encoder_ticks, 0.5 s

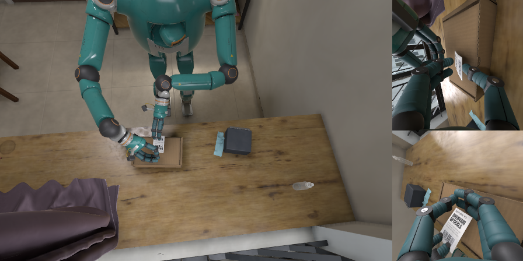R joints 67 36 -27 71 74 -62 110, 678 -87 482, 39 62 -68, 24 -78 -58, 0, tips 0 -7 144, 12 2 146, -12 3 146. L joints 74 22 -59 99 12 -80 66, 578 -75 485, 76 -21 -62, -60 17 -79, 15, tips 0 16 145, 12 -16 147, -12 -16 147. Torso joints 438. Base. Camera 866 31 1354, -32 7 -94, 9 99 5
2813,2461,1735,2859,2893,1343,3295,0,0,-7,144,12,2,146,-12,3,146,2893,2301,1373,3179,2184,1134,2804,15,0,16,145,12,-16,147,-12,-16,147,438,0,0,2048

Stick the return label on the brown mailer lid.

2832,2449,1761,2790,2956,1316,3259,0,0,-6,144,12,2,145,-12,2,146,2897,2283,1376,3096,2182,1198,2787,16,0,17,146,12,-15,147,-12,-16,147,438,0,0,2048
